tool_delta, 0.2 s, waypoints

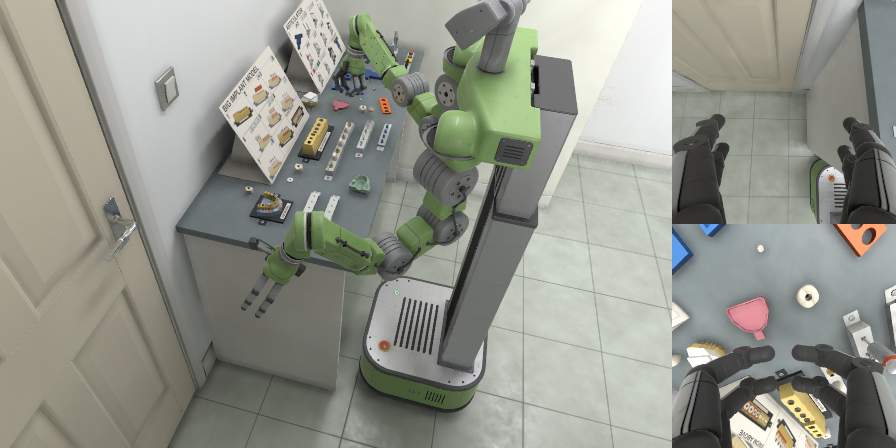R 76 995 1662, -15 98 -11, 72 3 -69, 16, tips 18 -16 131, 18 16 131, -18 15 131, -18 -16 130. L -139 958 730, -44 89 12, 27 0 96, 126, tips 18 74 147, 18 -74 147, -18 -74 147, -18 74 147. Base. Camera 1085, 2 71 70, 100 -3 0

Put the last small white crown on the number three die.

R551487493497504489500t500500500i500500500m500501500r500500500 L500500500 B500500500
